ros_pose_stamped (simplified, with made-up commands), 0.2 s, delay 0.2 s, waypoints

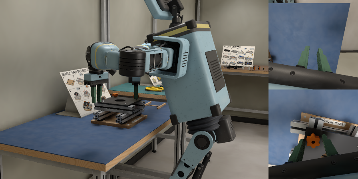R 329 -75 142, 0 0 -100, -42 91 0, 46. L 302 415 212, 0 0 -100, 23 97 0, 22. Base. Camera -474 1698 525, 41 -89 -17, -91 -42 1
right_pose: {position: {x: 0.3289, y: -0.0753, z: 0.1421}, orientation: {x: -0.214, y: 0.977, z: 0.002, w: 0.000}}
right_gripper: {position: 0.0459}
left_pose: {position: {x: 0.3016, y: 0.4145, z: 0.2120}, orientation: {x: -0.117, y: -0.993, z: 0.000, w: 0.001}}
left_gripper: {position: 0.0217}
base: {forward: 0.0000, left: 0.0000, turn_left: 0.000}

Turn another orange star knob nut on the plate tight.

right_pose: {position: {x: 0.3292, y: -0.0747, z: 0.1417}, orientation: {x: -0.581, y: 0.814, z: -0.001, w: 0.000}}
right_gripper: {position: 0.0059}
left_pose: {position: {x: 0.3023, y: 0.4153, z: 0.2116}, orientation: {x: -0.113, y: -0.994, z: -0.001, w: 0.002}}
base: {forward: -0.0001, left: 0.0000, turn_left: 0.000}
